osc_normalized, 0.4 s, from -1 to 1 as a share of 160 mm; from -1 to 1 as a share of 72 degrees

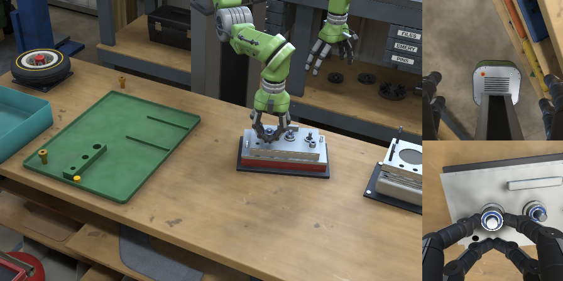R 549 -317 93, 1 0 -100, 69 72 1, 22, tips 19 -19 146, 18 19 146, -18 6 146, -18 -5 146. L 386 47 134, 0 0 -100, 0 -100 0, 126, tips 18 74 147, 18 -74 147, -18 -74 147, -18 74 147. Base. Camera 1491 -1130 984, -67 44 -60, 54 84 2

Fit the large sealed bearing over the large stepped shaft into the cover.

[0.000, 0.000, 0.000, 0.000, 0.000, 0.000, 0.68, 0.001, -0.071, 0.023, -0.019, 0.092, 0.029, 0.000, 0.084, 0.037, 0.000, -0.083, 0.037, 0.000, 0.000, 0.000, 0.000, 0.000, 0.000, -1.00, 0.000, 0.000, 0.000, 0.000, 0.000, 0.000, 0.000, 0.000, 0.000, 0.000, 0.000, 0.000, 0.000, 0.000, 0.000]
